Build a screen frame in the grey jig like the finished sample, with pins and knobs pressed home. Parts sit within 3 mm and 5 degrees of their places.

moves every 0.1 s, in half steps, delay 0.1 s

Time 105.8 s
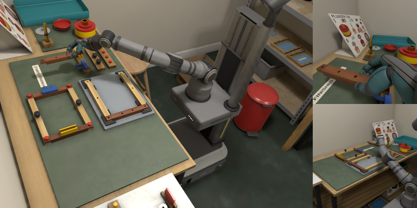C545 R424719534438571466452500588019t514523604i520555605m505554605e543705518

hold
hold
hold
hold
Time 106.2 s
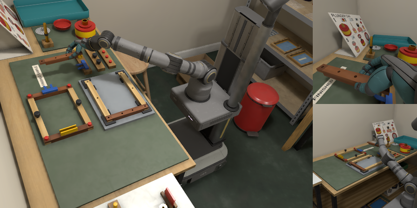C545 R423719534438571466452500588019t514523604i520555605m505554605e542705518

R524498499
R551498496502500501500
R589498492
R618500490504498501500
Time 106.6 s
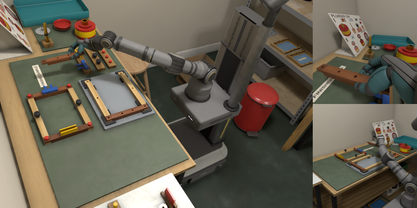C545 R428719533438571467452499588019t514523604i520555605m505554605e548701513

R639504490506498500500
R649506492507498498500
R654506491507498498500e650450462
R654506491507498498500t500513496e650464468
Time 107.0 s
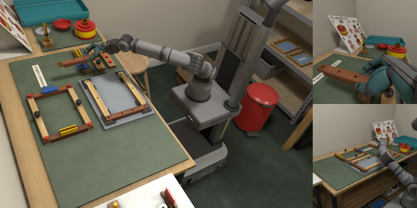C545 R449719532437571468451496587019t514523604i520555605m505554605e569691505

R652508490507498498500e649480474
R643512491504498500500e641492480
R614524493
R579534496503498499500
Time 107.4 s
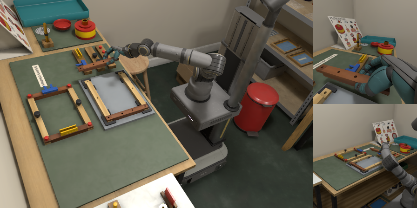C545 R471721530438572469450494586019t513523604i520555605m505554605e591688502

R543532500
hold
R506508500
hold
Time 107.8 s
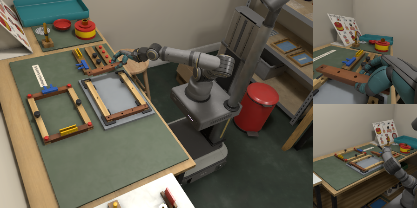C545 R477725530438572470450493586019t513523604i520555605m505554605e596689501

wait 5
R497500501
hold
hold
hold
Rt502513497
hold
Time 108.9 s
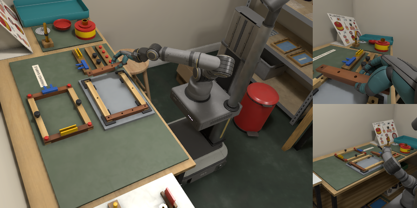C545 R477725530438573470450493586019t513523604i520555605m505554605e596689501

hold
Rt501513496
Rt500513496
Rt499513496
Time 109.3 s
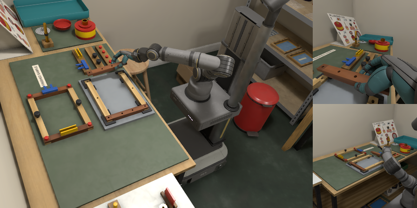C545 R477725530438573470450493586019t514522604i520555605m505554605e596689501

hold
hold
hold
R490502494495502507500
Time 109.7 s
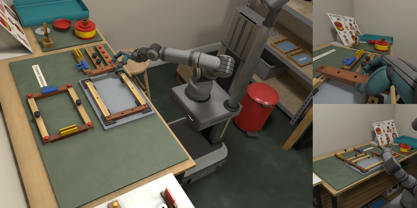C545 R477725530438573470450493586019t512522604i520554605m505554605e596689501

R481508488493502512500
R481534488493502512500
R486558492
R494562498
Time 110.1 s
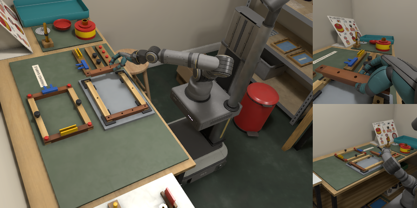C545 R474728528434568468451493587019t512522604i520554605m505554605e594689501

R498548499
R496528499
R494514498
R494508498499500502500
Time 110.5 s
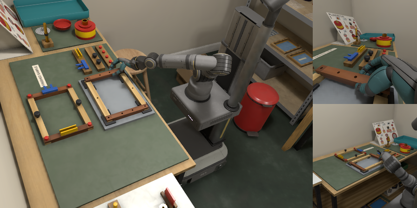C545 R474735528434568468451493587019t512522604i520554605m505554605e593688502

R499508497498500506500
R501506496
R502504494497500503500
R501504496493500497500
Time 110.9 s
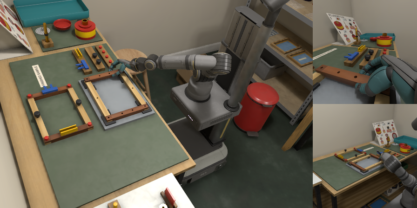C545 R474736528432566468451493587019t512522604i520554605m505554605e593687503

R500506500488500493500
R499510502488500493500
R499512504
R499510502
